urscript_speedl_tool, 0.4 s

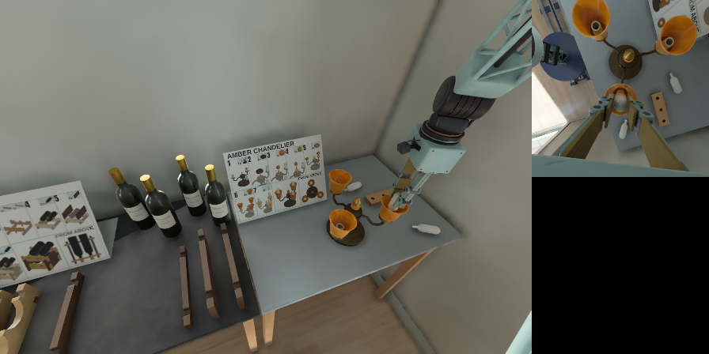R 441 550 478, 0 100 0, 14 0 99, 31. Base. Camera 780, 0 69 72, 100 0 0

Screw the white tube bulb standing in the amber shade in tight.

speedl(in_tool([0.000, 0.000, 0.000, 0.00, 0.00, 1.43]), a=5)
rq_move(217)
set_base([0.000, 0.000, 0.000])
